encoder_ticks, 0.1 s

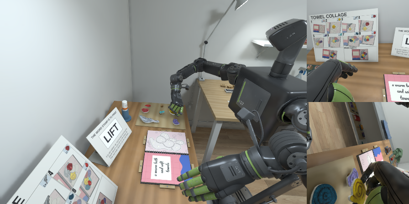R joints 62 75 -72 120 109 -51 -83, 392 -214 898, 40 12 -91, -29 96 0, 26, tips 16 19 107, 16 75 107, 6 44 64, -10 41 58, -22 41 52. L joints 34 70 -7 123 74 -80 61, 449 297 1059, 11 -46 -88, -97 -25 0, 96, tips 15 12 123, 21 -106 124, 4 -106 125, -13 -107 122, -28 -104 102. Torso joints 392. Base. Camera 623 543 1454, -12 -85 -52, -99 12 3
2756,2903,1227,3408,3287,1466,1104,26,16,19,107,16,75,107,6,44,64,-10,41,58,-22,41,52,2434,2840,1966,3443,2891,1134,2740,96,15,12,123,21,-106,124,4,-106,125,-13,-107,122,-28,-104,102,392,0,0,2048

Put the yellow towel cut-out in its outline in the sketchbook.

2795,2761,1211,3353,3261,1425,1122,11,16,22,106,17,71,106,6,44,64,-10,41,58,-21,41,52,2434,2840,1966,3442,2892,1134,2739,96,15,12,123,21,-106,124,4,-106,125,-13,-107,122,-28,-104,102,391,0,0,2048
